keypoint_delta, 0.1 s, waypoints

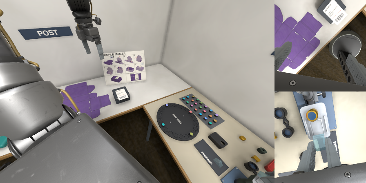R 457 435 21, 0 100 1, -91 0 -41, 21. L -228 196 493, 0 100 0, 80 0 -60, 110. Base. Head 37 44. Camera 1464, 0 69 72, 100 0 0

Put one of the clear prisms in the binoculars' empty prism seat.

R511508483480500489518500506 L500500500500500500500499500
